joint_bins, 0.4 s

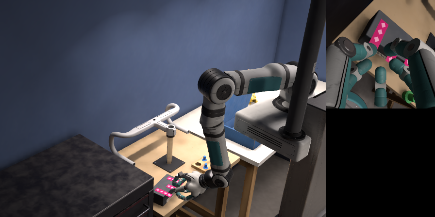R joints -73 78 118 51 -61 119, 332 316 114, 76 18 -63, 8 -98 -18, 27, tips 0 -22 146, 20 -7 146, 13 17 146, -12 17 146, -20 -7 146. Torso joints 970. Base. Camera -636 1321 1251, 65 -60 -47, -66 -75 4

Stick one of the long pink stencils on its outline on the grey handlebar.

116 166 97 137 100 142 44 128 128 128 128 128 128 128 128 128 128 128 128 128 128 128 128 128 128 128
